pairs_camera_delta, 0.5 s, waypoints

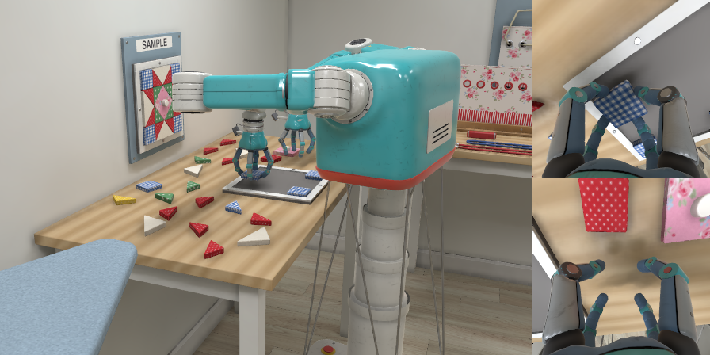R 103 -89 1876, 0 95 30, 97 -7 21, 61, tips 0 -37 123, 37 0 123, 0 37 123, -38 0 123. L -39 -13 1629, -2 95 31, 16 -31 94, 49, tips 0 31 122, 31 0 122, 0 -31 122, -31 0 122. Base. Camera 535, 1 -95 -31

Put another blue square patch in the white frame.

R: position x=+0 y=+0 z=+0 grip=-1 thumb thumb_x=+0 thumb_y=+1 thumb_z=+0 index index_x=+0 index_y=+0 index_z=+0 middle middle_x=+0 middle_y=+0 middle_z=+0 ring ring_x=+0 ring_y=+0 ring_z=+0 | L: position x=-1 y=+14 z=+2 rotation rx=+0.0 ry=+0.1 rz=+0.1 grip=-15 thumb thumb_x=+0 thumb_y=-23 thumb_z=-10 index index_x=-33 index_y=+0 index_z=-16 middle middle_x=+0 middle_y=+33 middle_z=-16 ring ring_x=+32 ring_y=+0 ring_z=-16 | base forward=+0 left=+0 turn_left=+0.0
